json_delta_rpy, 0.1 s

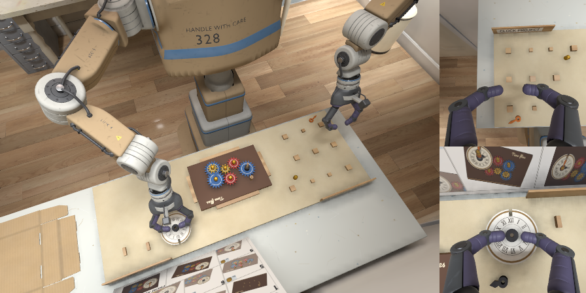R 546 -334 856, 50 -5 -87, -9 -100 0, 24, tips 0 -20 130, 0 21 131. L 439 268 946, 44 1 -90, 1 -100 0, 30, tips 0 24 130, 0 -23 131. Base. Camera 704 -230 1651, -42 13 -90, 34 94 -2

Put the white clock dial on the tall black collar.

{"right": {"position": {"x": 0.0, "y": -0.1, "z": -0.9}, "grip": 0.14, "index": {"index_x": 0.0, "index_y": -3.5, "index_z": 0.0}}}
